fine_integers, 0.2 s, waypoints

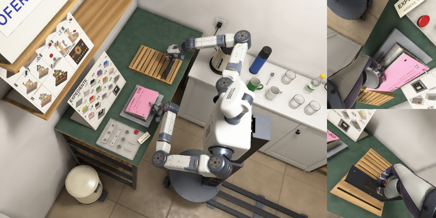R 403 -566 147, 0 -1 -100, 98 -21 0, 10, tips 14 34 124, 24 59 125, 6 60 125, -10 40 66, -21 39 60. L 472 -212 81, 80 -51 -30, 32 -6 95, 0, tips 15 -38 124, 24 -51 126, 6 -52 125, -10 -43 56, -22 -42 50. Camera 398 645 1703, -1 -46 -89, -98 -17 10
40324,-56581,14687,24387,19684,-56,1038,1442,3411,12430,2379,5932,12529,599,5966,12504,-1026,3992,6604,-2118,3902,5984,47240,-21229,8122,16244,10263,6007,0,1452,-3831,12371,2369,-5067,12586,622,-5224,12490,-1010,-4342,5560,-2190,-4192,5048

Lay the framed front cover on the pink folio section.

40342,-56575,14702,24383,19687,-53,1023,1455,3416,12431,2392,5856,12514,597,5969,12502,-1032,3982,6602,-2167,3938,5922,47239,-21246,8021,16324,10302,6055,0,2238,-7980,9799,1582,-2361,11084,452,-3491,11431,-1023,-4368,5539,-2151,-4192,5046
